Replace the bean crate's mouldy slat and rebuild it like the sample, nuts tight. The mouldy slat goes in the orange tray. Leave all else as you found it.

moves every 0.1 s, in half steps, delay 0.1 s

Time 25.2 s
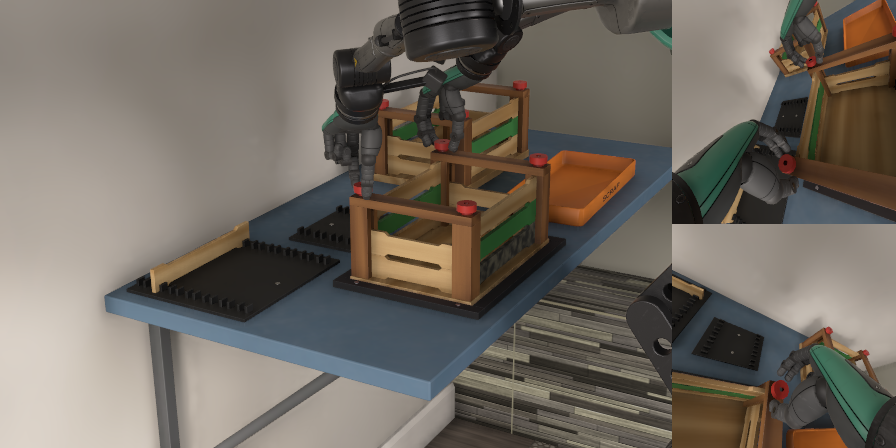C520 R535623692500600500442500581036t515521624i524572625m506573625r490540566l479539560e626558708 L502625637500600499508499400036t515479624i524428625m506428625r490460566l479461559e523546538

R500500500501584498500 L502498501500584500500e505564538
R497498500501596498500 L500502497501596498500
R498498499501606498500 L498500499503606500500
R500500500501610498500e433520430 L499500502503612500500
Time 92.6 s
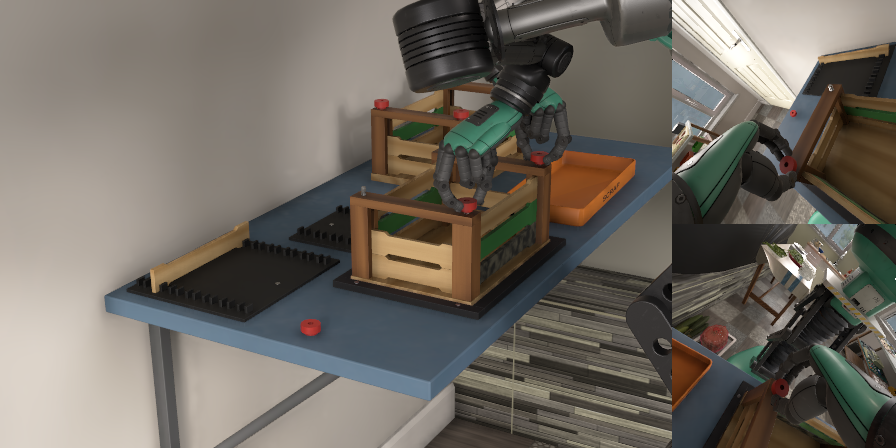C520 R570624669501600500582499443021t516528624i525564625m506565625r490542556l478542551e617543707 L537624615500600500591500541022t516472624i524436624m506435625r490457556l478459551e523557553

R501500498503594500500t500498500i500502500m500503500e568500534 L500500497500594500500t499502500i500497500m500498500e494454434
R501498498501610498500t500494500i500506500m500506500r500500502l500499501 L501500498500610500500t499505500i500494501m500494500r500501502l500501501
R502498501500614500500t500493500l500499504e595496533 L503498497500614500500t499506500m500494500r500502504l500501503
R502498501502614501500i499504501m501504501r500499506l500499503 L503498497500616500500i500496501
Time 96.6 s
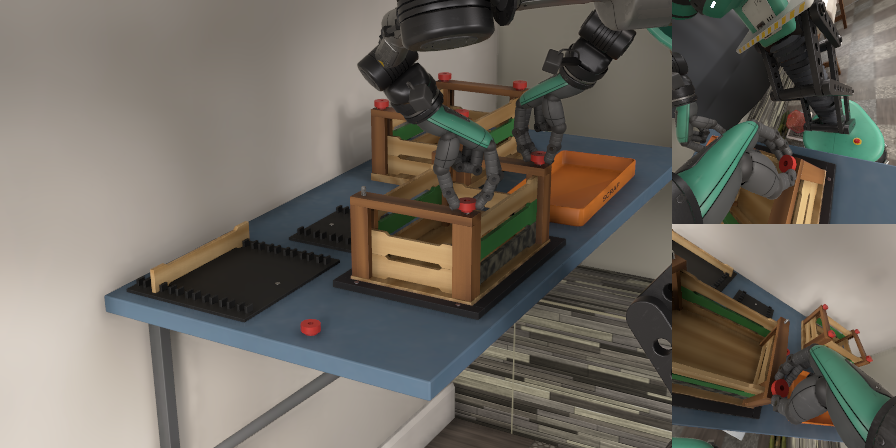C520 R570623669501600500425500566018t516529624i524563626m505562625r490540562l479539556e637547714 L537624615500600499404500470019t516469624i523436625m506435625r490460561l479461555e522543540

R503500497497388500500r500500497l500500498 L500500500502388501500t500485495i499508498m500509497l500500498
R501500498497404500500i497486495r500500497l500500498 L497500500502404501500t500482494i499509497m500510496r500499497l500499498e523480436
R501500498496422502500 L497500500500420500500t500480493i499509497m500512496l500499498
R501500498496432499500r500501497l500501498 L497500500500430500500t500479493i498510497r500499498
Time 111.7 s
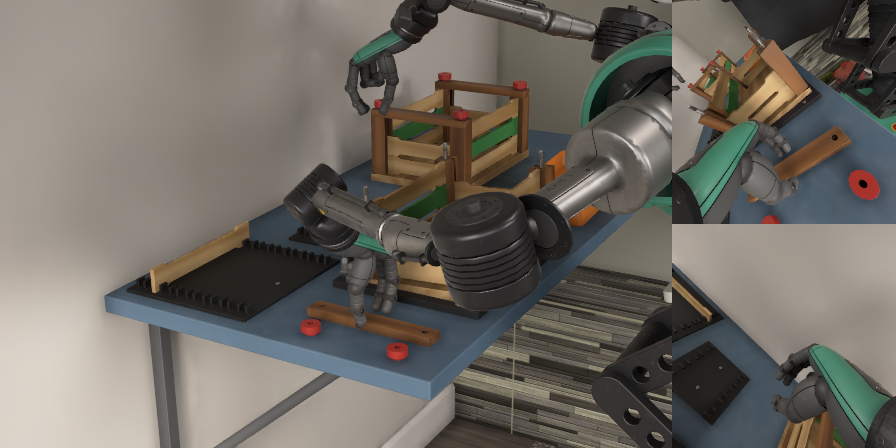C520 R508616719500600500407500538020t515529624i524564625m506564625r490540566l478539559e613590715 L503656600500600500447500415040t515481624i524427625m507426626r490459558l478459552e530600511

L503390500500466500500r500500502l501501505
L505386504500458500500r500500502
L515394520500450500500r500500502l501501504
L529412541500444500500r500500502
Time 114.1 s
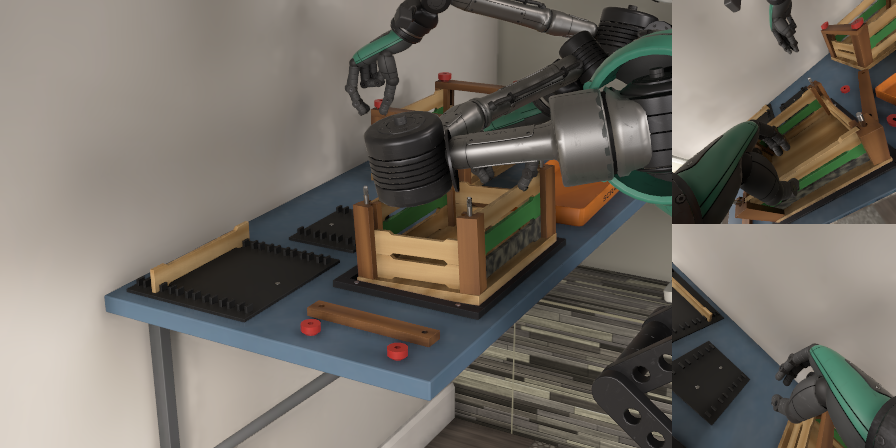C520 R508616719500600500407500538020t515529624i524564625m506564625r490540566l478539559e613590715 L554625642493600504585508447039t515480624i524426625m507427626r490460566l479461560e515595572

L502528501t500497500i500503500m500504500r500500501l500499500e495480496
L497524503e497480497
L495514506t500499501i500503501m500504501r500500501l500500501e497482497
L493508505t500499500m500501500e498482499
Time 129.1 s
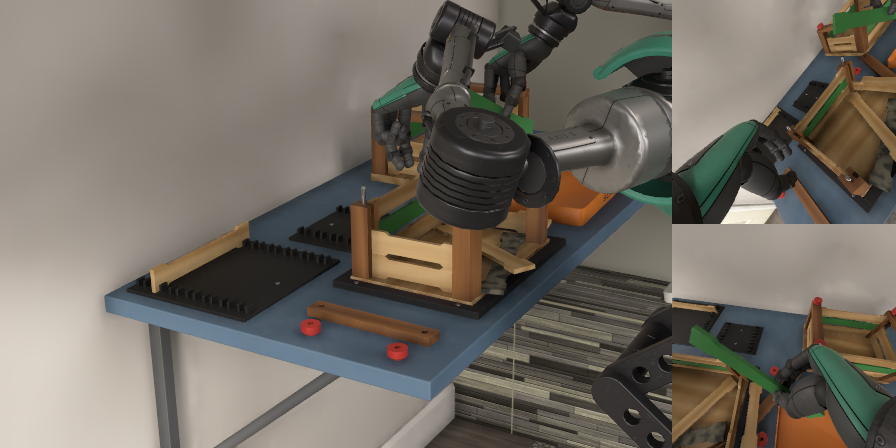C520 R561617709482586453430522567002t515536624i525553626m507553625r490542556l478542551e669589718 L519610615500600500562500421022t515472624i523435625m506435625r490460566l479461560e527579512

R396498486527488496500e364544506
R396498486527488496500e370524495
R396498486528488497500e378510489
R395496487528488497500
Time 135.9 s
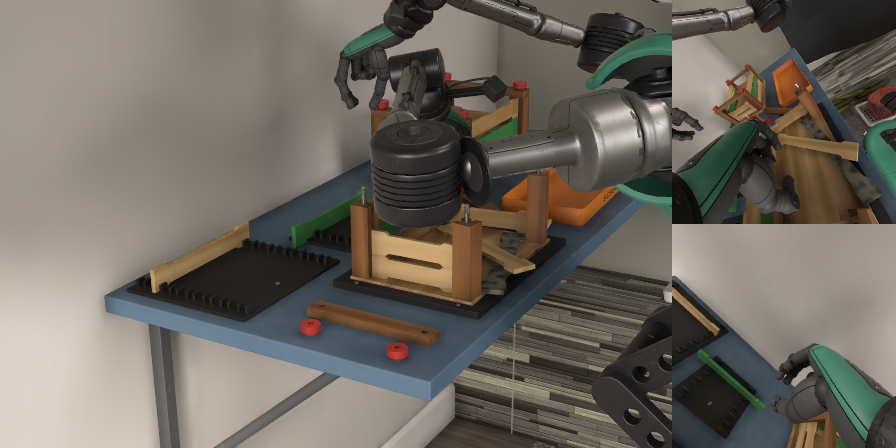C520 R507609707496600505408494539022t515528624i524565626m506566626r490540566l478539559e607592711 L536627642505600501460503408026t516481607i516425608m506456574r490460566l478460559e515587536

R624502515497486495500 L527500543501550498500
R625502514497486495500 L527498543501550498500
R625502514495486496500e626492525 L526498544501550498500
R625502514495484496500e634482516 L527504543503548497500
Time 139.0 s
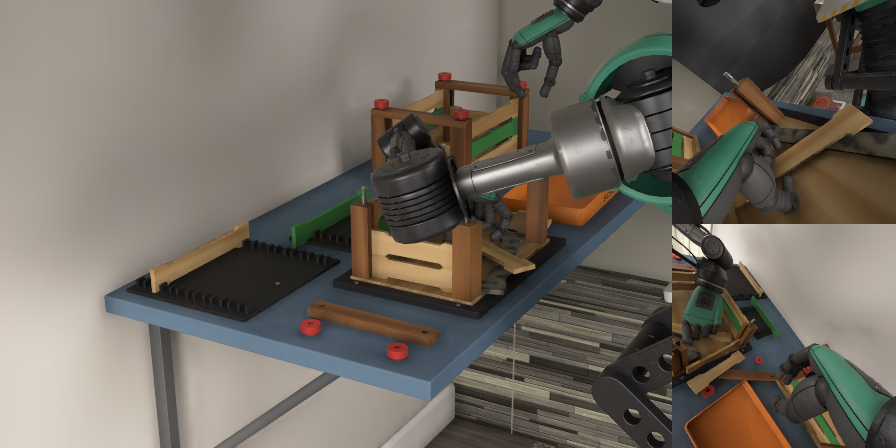C520 R575609715500600500401500512022t515528624i524565626m506566626r490540566l478539559e683576712 L546660659508600498410506457026t516482606i516425608m506456574r490460566l478460559e518606571

hold
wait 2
Lt501495500i501505500
hold
Li500505500
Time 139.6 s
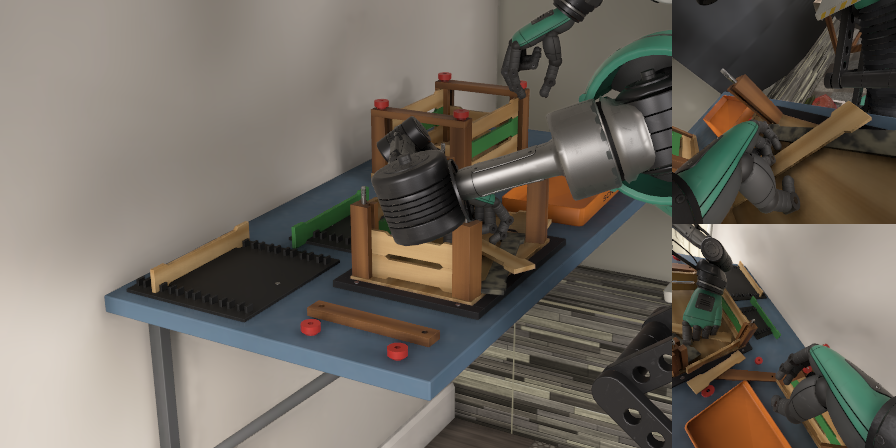C520 R575609715500600500401500512022t515528624i524565626m506566626r490540566l478539559e683576712 L546661659508600498410506457025t516481606i516426608m506456574r490460566l478460559e518607571

Li500505500
Li500505500
Lt500498500i501505500
Lt500497500i501505500
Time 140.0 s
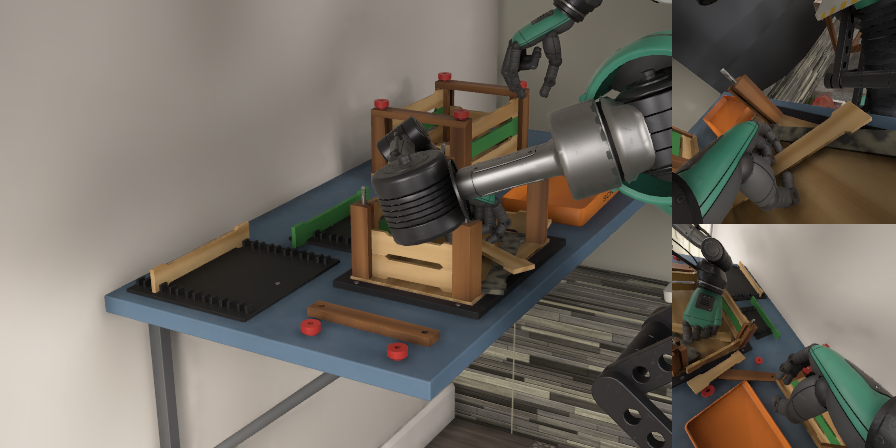C520 R575609715500600500401500512022t515528624i524565626m506566626r490540566l478539559e683576712 L546661659508600498410506457017t517476606i517432608m506456574r490460566l478460559e518607571

Lt500496500i500505500
Lt500500499i500501499
Lt500498498i500503498m500500498r500500498l501500499
Lt500496498i501504497m500500497r500500497l501500497
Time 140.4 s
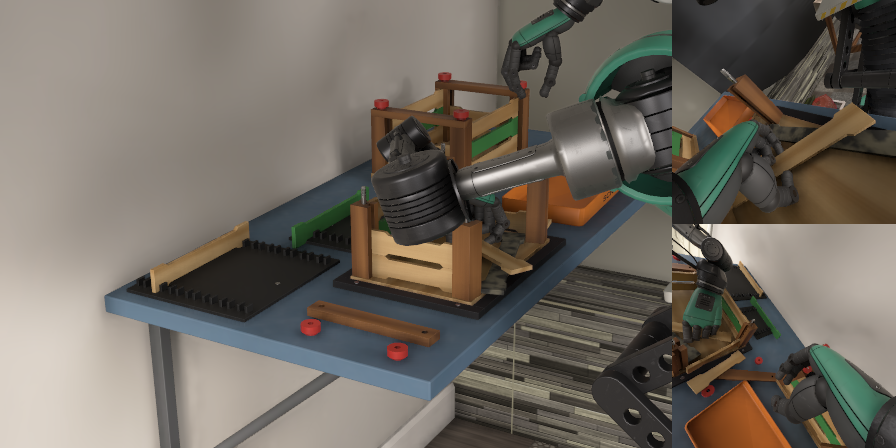C520 R575609715500600500401500512022t515528624i524565626m506566626r490540566l478539559e683576712 L546661659508600498410506457014t517475607i517435608m506456574r490460566l478460559e518606571

Lm500500497
Lt500496499i501505498m500500497r500500497
Lm500500497r500500497l500500498
Li501505499m500500497l500500498
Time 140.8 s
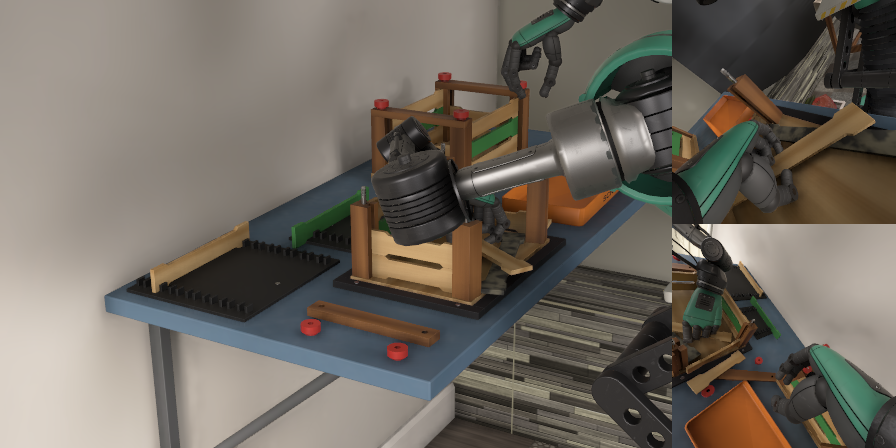C520 R575609715500600500401500512022t515528624i524565626m506566626r490540566l478539559e683576712 L546661659508600498410506457012t517473606i518435607m506456571r490460563l479460557e518607571

Lm500500497r500500497l500499498
hold
Lt500498499m500500497r500499497l500499498
hold
Lm500500497r500499498l500499498
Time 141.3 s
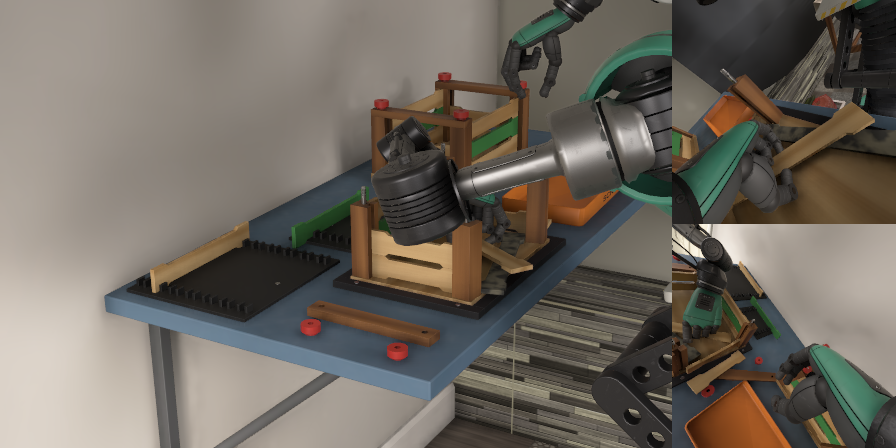C520 R575609715500600500401500512022t515528624i524565626m506566626r490540566l478539559e683576712 L546661659508600498410506457012t517472606i518434608m506456566r490460559l479459554e518607571

hold
hold
Lm500499499r499499499l500500499
hold
hold
Lr500499499
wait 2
L500496500
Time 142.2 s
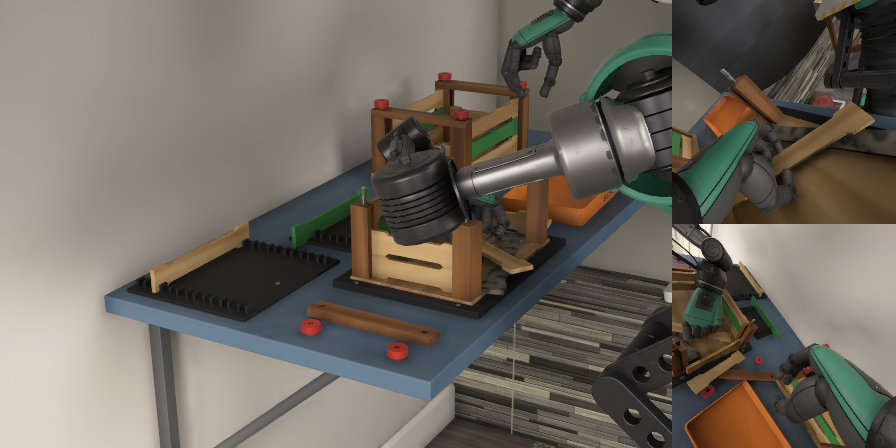C520 R575609715500600500401500512022t515528624i524565626m506566626r490540566l478539559e683576712 L546661659508600498410506457013t517472606i518434608m506455563r490458556l478458551e518607571

L501490498
L501484498
L503482497
L503480497
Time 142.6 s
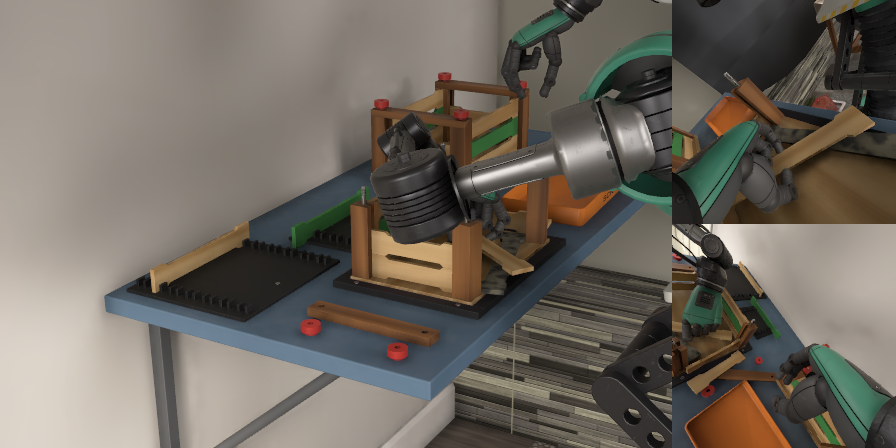C520 R575609715500600500401500512022t515528624i524565626m506566626r490540566l478539559e683576712 L546659659508600498410506457013t517472606i518434608m506455563r490458556l478458551e518606571

L503480497e495486496
L503480497
L503480497
L501482496
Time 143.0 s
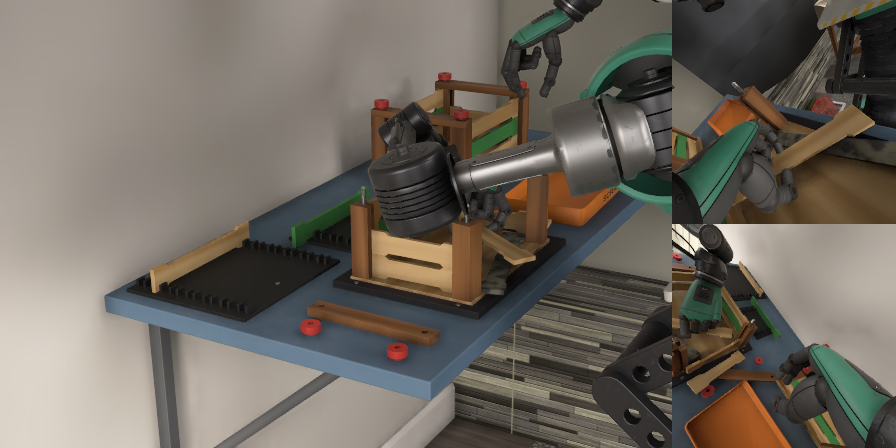C520 R575609715500600500401500512022t515528624i524565626m506566626r490540566l478539559e683576712 L547655658508600498410506457013t517472606i518434608m506455563r490458556l478458551e517604570

L501482496
hold
L501494498
hold
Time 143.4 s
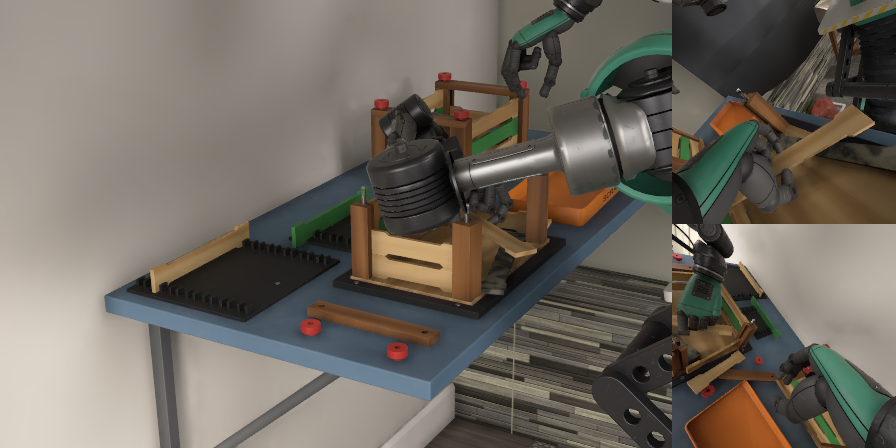C520 R575609715500600500401500512022t515528624i524565626m506566626r490540566l478539559e683576712 L547652658508600498410506457013t517472606i518434608m506455563r490458556l478458551e516603569

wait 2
Rt500496501i500506501m499496497
Rt500484502i498519502m499484485
Rt500470501i497532500m499477466 Li501506497r500499500
Rt500465498i494533497m500482460
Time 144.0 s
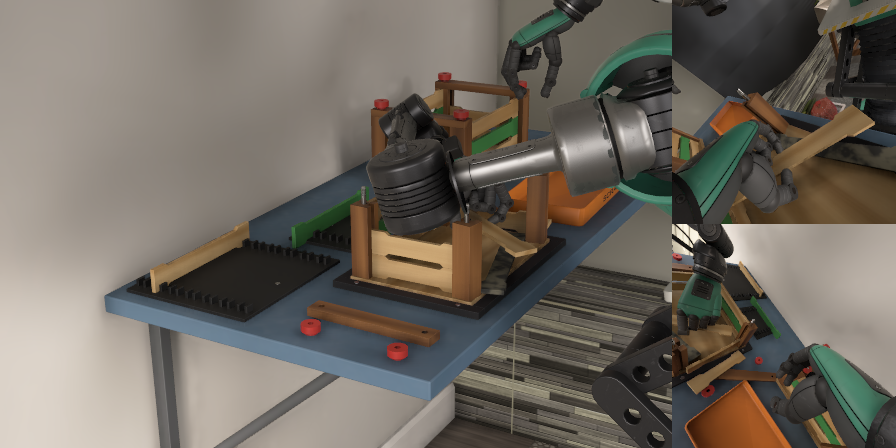C520 R575609715500600500401500512027t515524625i524572627m506560621r490540566l478539559e683576712 L547652658508600498410506457013t517472606i518434608m506455563r490458556l478458551e516602569

Rt500474497i494522496m501493468
Ri494510497
Ri497503499
Rm500501496
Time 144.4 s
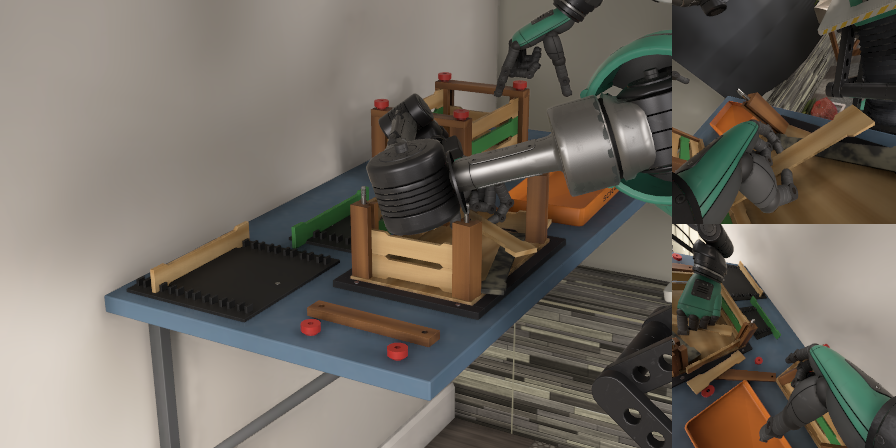C520 R575609715500600500401500512068t515491624i517604624m506542580r490540566l478539559e683576712 L547652658508600498410506457013t517473606i518435608m506455563r490457556l478458551e516602569

hold
Rt500507501i500497501 L500496500
Rt500513502i500492502 L500484500
Rt500515500i500489501 L500466500
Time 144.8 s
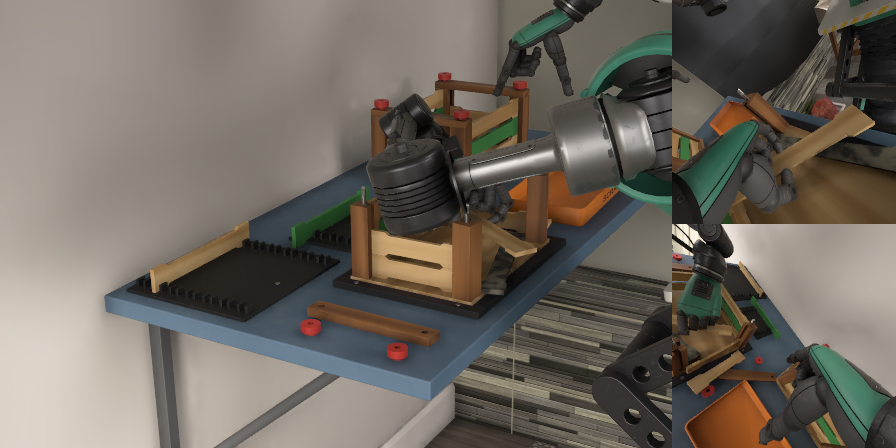C520 R575609715500600500401500512070t515489623i515605624m506543575r490540566l478539559e683576712 L547652658508600498410506457013t517473606i518435608m506455563r490457556l478458551e516602569

Rt500512495i500488500 L501444498
Rt500510490i500489494 L501428498e492466501
Rt501511483i500487486 L500416500e492460504
Rt501510486i501488483 L500412500500498500500e492460504
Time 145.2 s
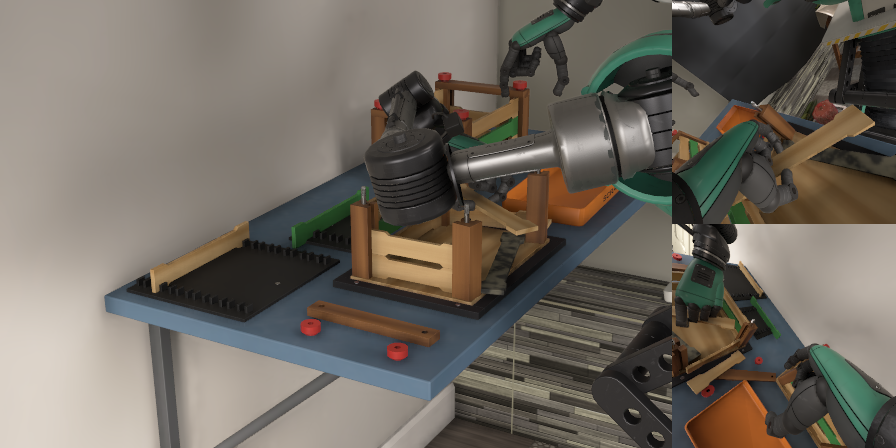C520 R575609715500600500401500512044t515507620i515590624m506543575r490540566l478539559e683576712 L547641658508600498410506456013t517473606i518435608m506455563r490457556l478458551e515598569

Rt501509491i501490488 L501420498500490500500
R500502500t499504497i500497495 L501436498498480499500
R501518498t500504499i500497499 L501456498498470499500
R501542498t500501500m500500499 L498472499500462500500
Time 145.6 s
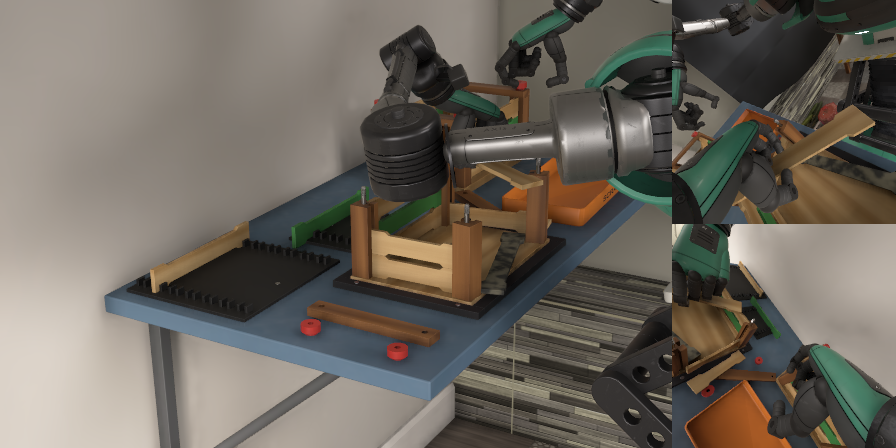C520 R575609715500600500401500512026t517518606i516576608m506543575r490540566l478539559e683577712 L547625658508600498413506450013t517473606i518435608m506455563r490457556l478458551e514591568

R500566500t500503500i500495499m500500498r500500499l501500499 L498480499500460500500
R500584500t500499500i500499500m500500499r500500501l501500500 L497482497500460500500
R501594498t500503499i500496499m500500499r500500499 L485486496500460500500e496480461
R496590492500502500500t501500500i500500501m500500501r500500501 L475488493500460500500
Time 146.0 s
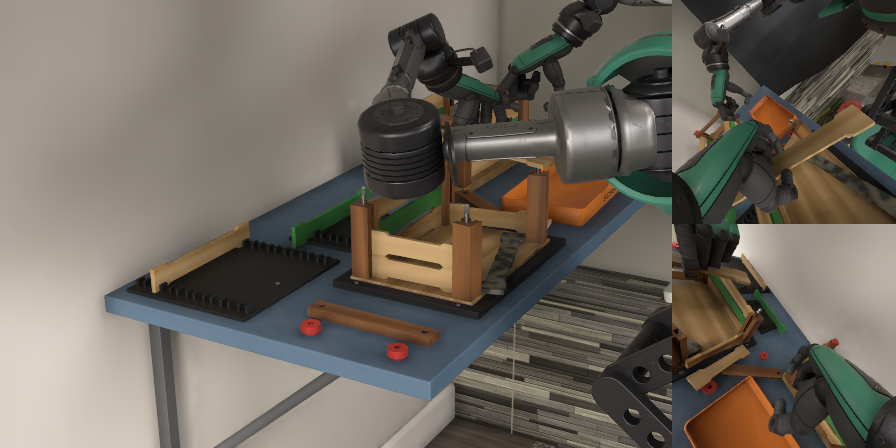C520 R575622715500600500401500512023t516521606i517573607m506543573r490540566l479539559e684576711 L547620658508600500431506428013t517473606i518435608m506455563r490457556l478458551e512588562

R475560467t500501500i500497500r500500499 L459490487500462500500
R454528440500504500500t500499501i500501501r500500501 L446494484499462502500
R443508424503506500500i500501500 L433498482499460502500
R440500421503506500500 L425498481499460502500
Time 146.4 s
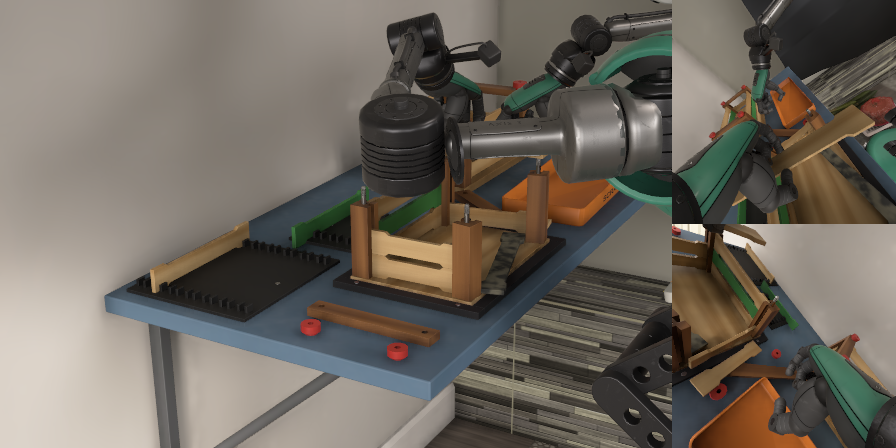C520 R570636708500600500401500514021t517521606i517571608m506543574r490540566l479539559e679581714 L539618655507600502454505411013t517473606i518435608m506455563r490457556l478458551e512585553

R442498419502506501500 L424498480499460502500
R444498419500504500500e407558517 L424498480497462503500
R450498416500494500500 L424500480497462503500
R457498414501482498500 L421498480499460502500
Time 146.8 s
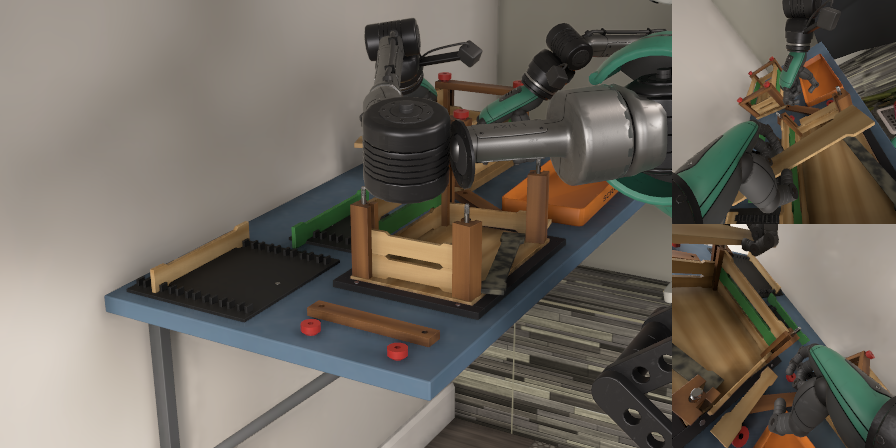C520 R558636692500600500402500518022t516521607i517573608m506543574r490540566l479539559e661595720 L523618651506600503481504402013t518473606i518435608m506455563r490457556l478458551e513583544

R468502410501476498500 L421500480499460502500e504488475
R476500406500476500500 L424498480497460503500
R493500404500478500500 L424498480497460503500
R505498404500480500500 L424498480499460502500
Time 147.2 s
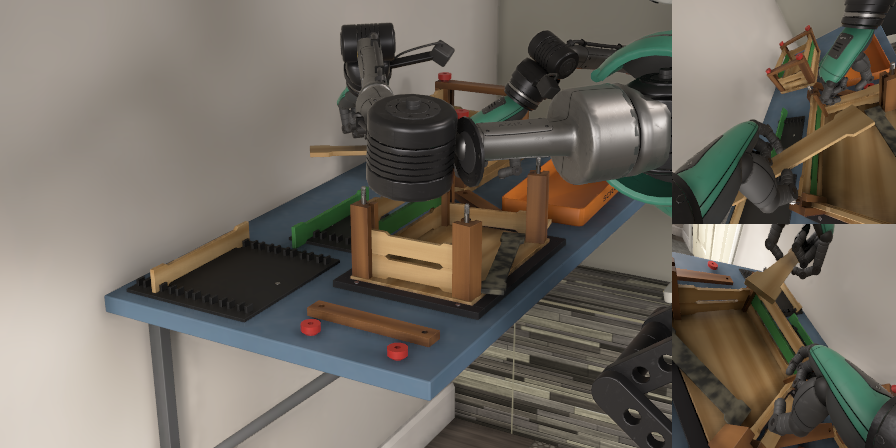C520 R550636673501600501400501503022t516521607i517573608m506543574r490540566l479539559e644604719 L506618647504600503510502401013t518473606i518435608m506455563r490457556l478458551e514581539

R518504404500492500500e447520486 L424498480499462502500
R523516411500506500500 L424498480497462503500
R522540428500524500500 L424498480497460503500
R516562449500534500500 L424500483499460502500
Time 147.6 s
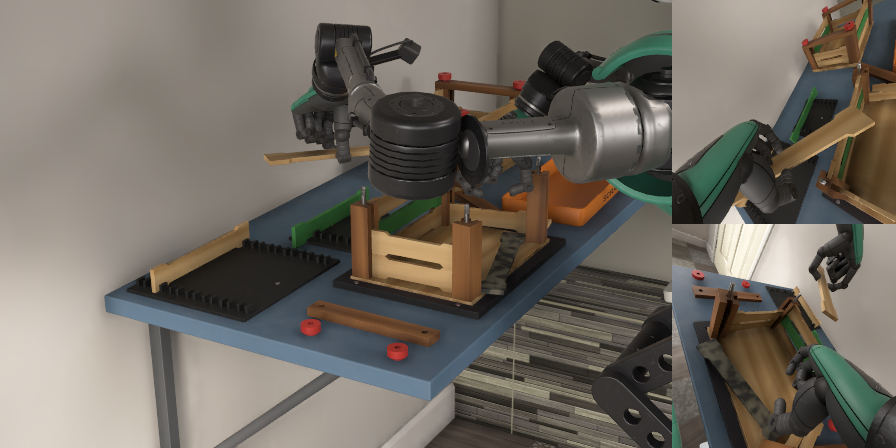C520 R553637653501600501400501498022t516521607i517573608m506543574r490540566l479539559e632609716 L489617643502600502538501407013t518473606i518435608m506455563r490457556l478458551e514580538

R508564471500538500500 L424498483499460502500
R502552488500536500500 L424500483497460503500
R501530498500524500500 L425514481497462503500
L430532482497464503500e496500515
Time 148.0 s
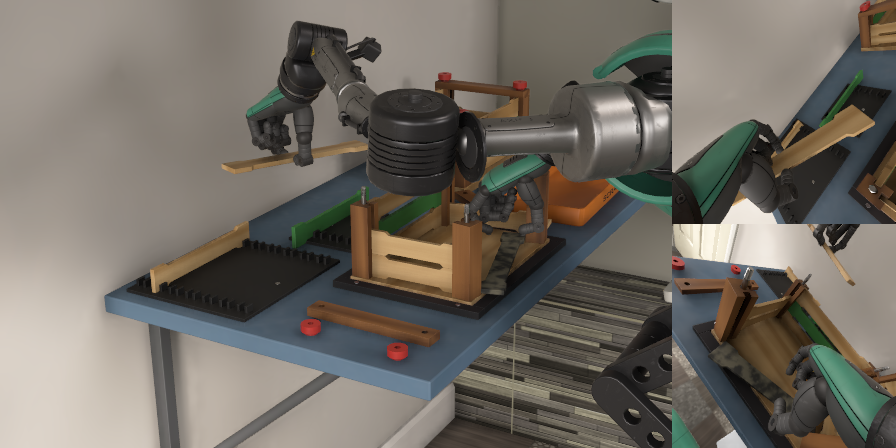C520 R555649646501600500403501523022t516521607i517573608m506543574r490540566l479539559e625619710 L473618639501600501563500422013t518473606i518435608m506455563r490457556l478458551e514580539

L449558487499474502500e497510510
L471576495499486502500e498522509
L490590497500494500500e500530503
L498592499e502530501
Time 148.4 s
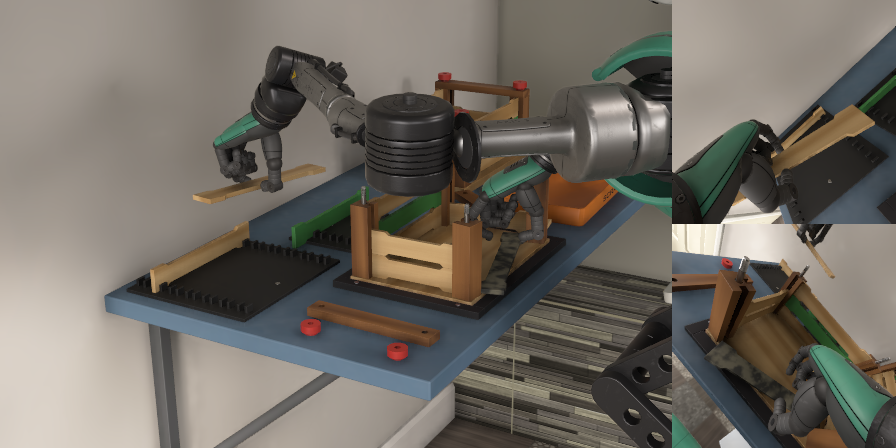C520 R555651646501600500404501527022t516521607i517573608m506543574r490540566l479539559e625620709 L462629636500600500577500436013t518473606i518435608m506455563r490457556l478458551e513582542

L500588500
L499578502
L500562500
L503544500
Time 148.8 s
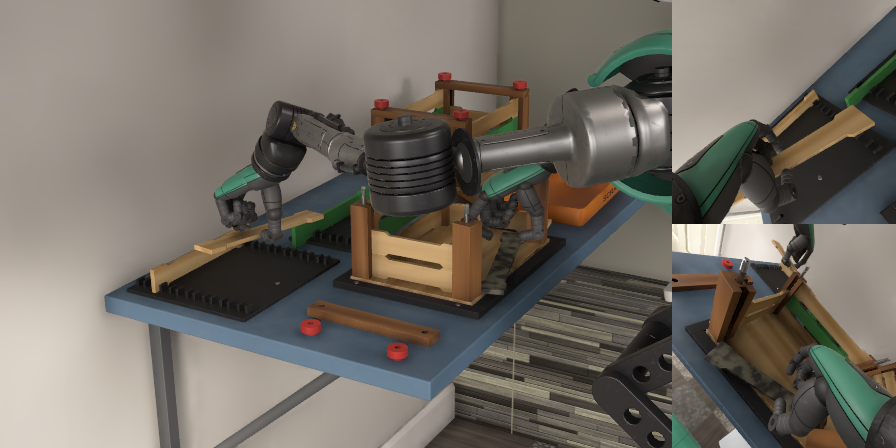C520 R555651646501600500404501527022t516521607i517573608m506543574r490540566l479539559e625620709 L461647636500600500577500436013t518473606i518435608m506455563r490457556l478458551e514588543

L501522498
L500506500
hold
hold
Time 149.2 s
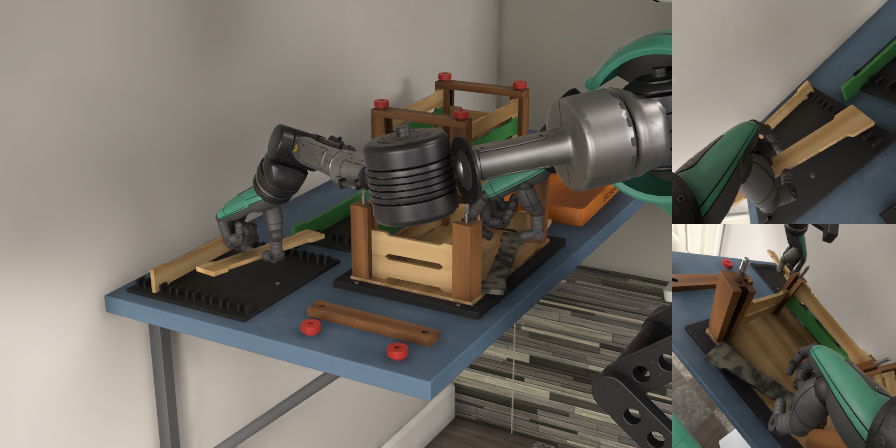C520 R555651646501600500404501527022t516521607i517573608m506543574r490540566l479539559e625620709 L462653636500600500577500436013t518473606i518435608m506455563r490457556l478458551e514591543

R499510502502502501500
R499520504
R499526504500502503500
R499526504500504503500
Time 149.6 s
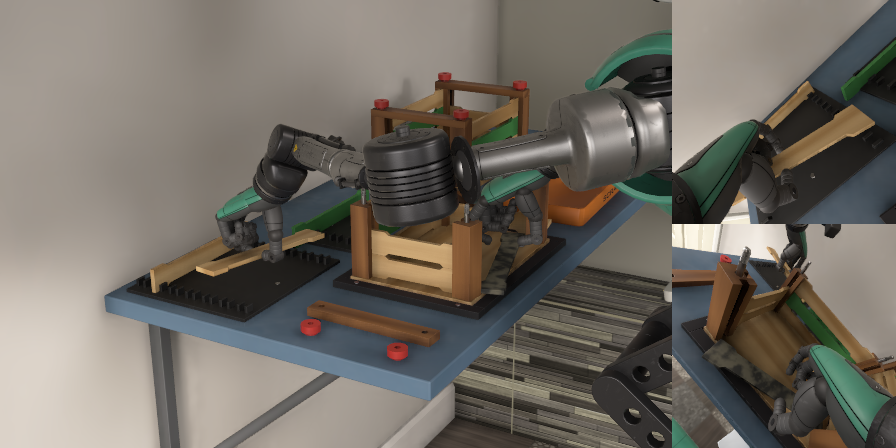C520 R554654646501600501404500528022t516521607i517573608m506543574r490540566l479539559e626620709 L461653636500600500577500436013t518473606i518435608m506455563r490457556l478458551e514591543

R499524504
R499522502
R500518500
R500514500e502500504
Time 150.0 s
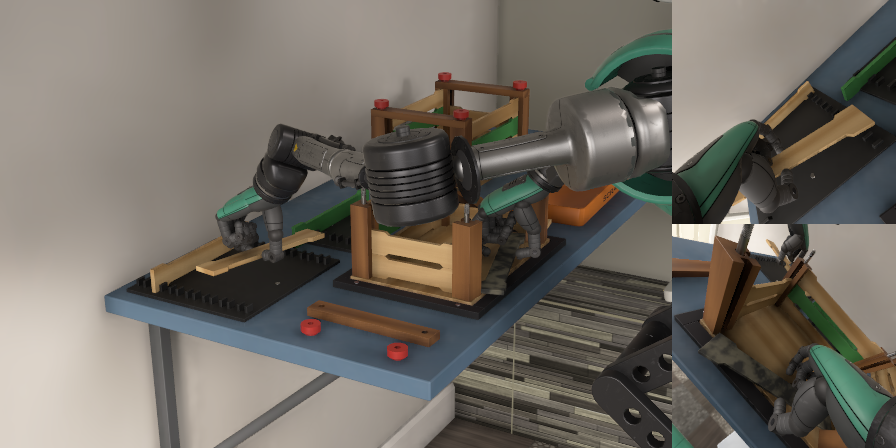C520 R554658647500600501404499529022t516521607i517573608m506543574r490540566l479539559e628622708 L462653636500600500577500436013t518473606i518435608m506455563r490457556l478458551e514591543

R500508500
hold
hold
hold
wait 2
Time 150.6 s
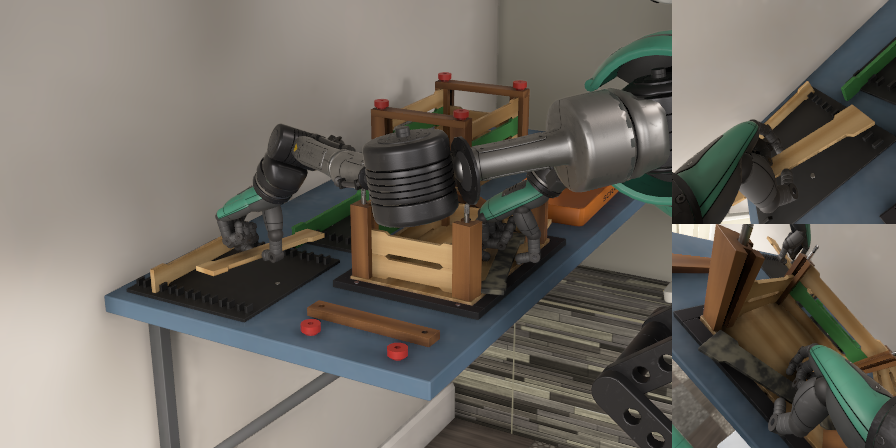C520 R554660647500600501404499529022t516521607i517573607m506543574r490540566l479539559e628622709 L461653636500600500577500436013t518473606i518435608m506455563r490457556l478458551e514591543

Ri500501500
R500502500
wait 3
Ri499501501
hold
hold
Rt501505500i501496501
hold
R503502500500500500500i501495501
R503502500i500495500
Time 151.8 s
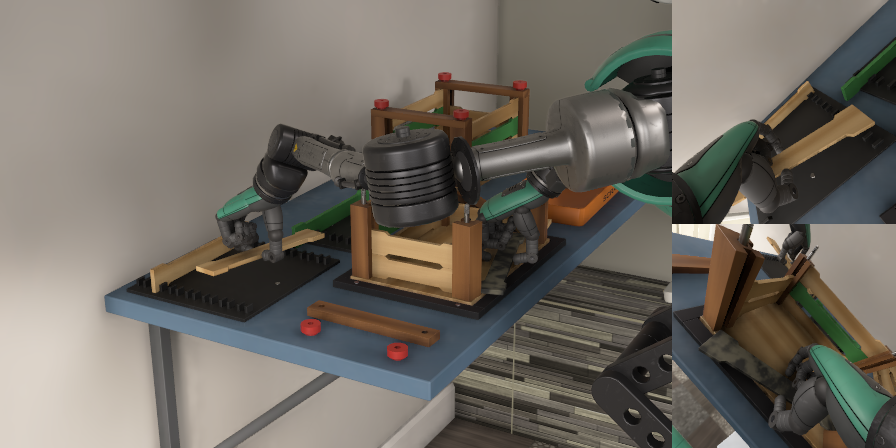C520 R554660647499600501404499529017t517525607i517570608m506543574r490540566l479539559e628622709 L461653636500600500577500436013t518473606i518435608m506455563r490457556l478458551e514591543

Rt500501500i500495500
Rt500502500i500495500
Rt499498500i500499500
Rt499501499i500498499m500500499r500500498l500500499
Rt500503498i501497498m500500497r500500497l500500497
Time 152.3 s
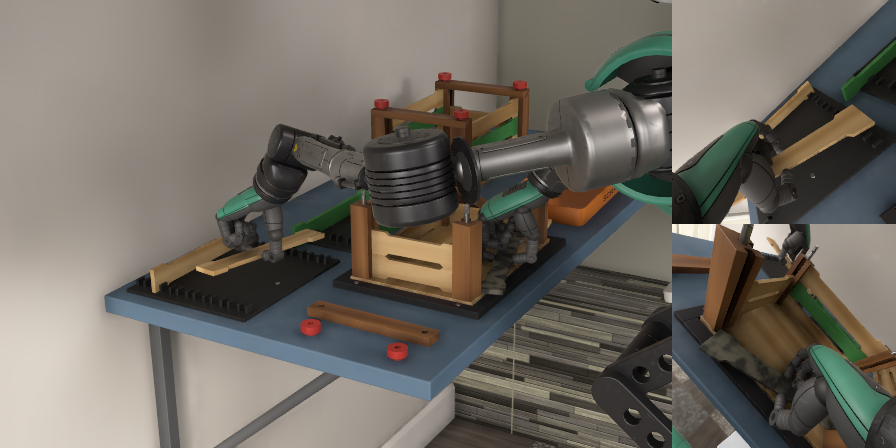C520 R554660647499600501404499529014t517526607i517566608m506543574r490540566l479539559e629622709 L462653636500600500577500436013t518473606i518435608m506455563r490457556l478458551e514591543

R500500500
Rt501504499i501496499m500500497r500500497
R500500500i500495499m500500497r500500497l501501498
Rm500500497l501501498
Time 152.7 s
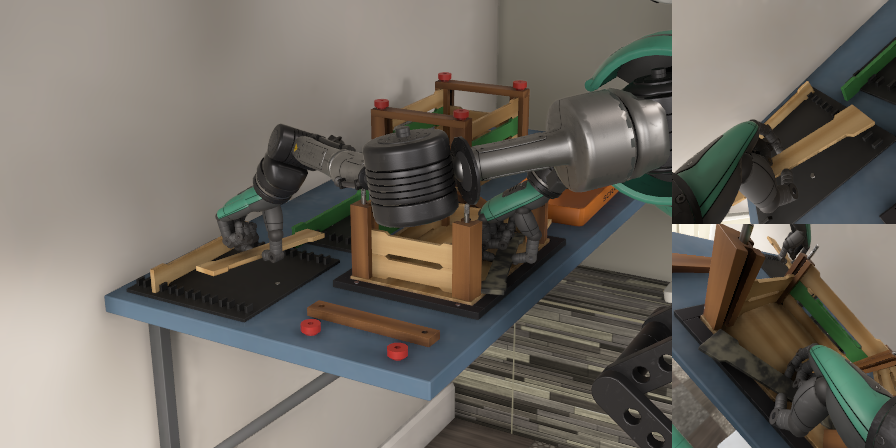C520 R554660647499600501404499529013t517527606i518566607m506543571r490540563l479539556e629622709 L462653636500600500577500436013t518473606i518435608m506455563r490457556l478458551e514591543

Rm500500497r500500497l500501498
R500502500
Rm500500497r500501497l500500498
hold
Rm500500497r500501498l500501498
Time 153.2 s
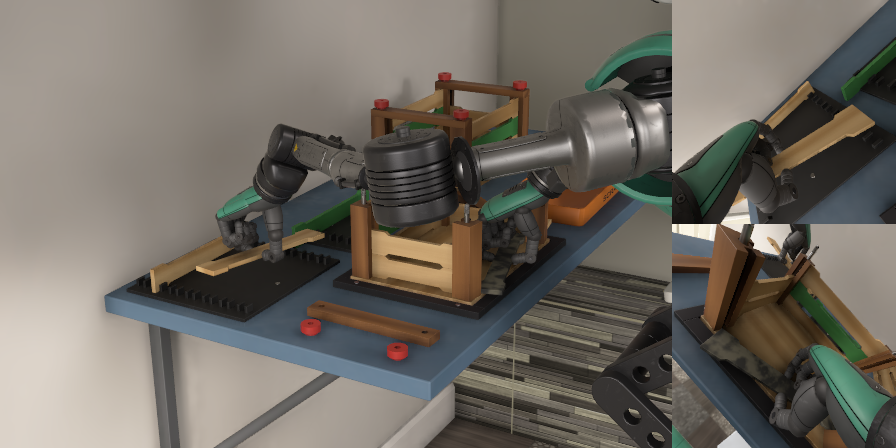C520 R554660647499600501404499529013t518527606i517566607m506543567r490540559l479541554e629622709 L462653636500600500577500436013t518473606i518435608m506455563r490457556l478458551e514591543

R500500500
Rm500501498r500501498l500501498
hold
hold
R500498500m500501499r499502499
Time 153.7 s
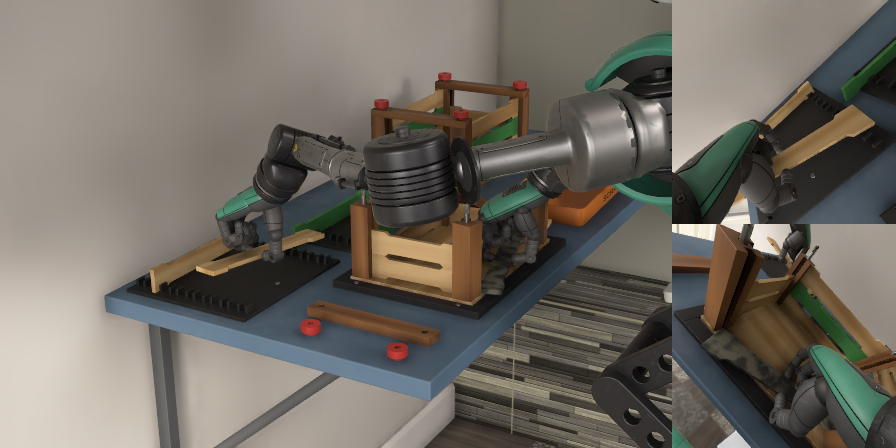C520 R554660647499600501404499529013t518527606i517566607m506544563r490542556l478542551e629622709 L462653636500600500577500436013t518473606i518435608m506455563r490457556l478458551e514591543

R500492500
R500486500500498500500
R500482500500496500500
R500480500502492501500
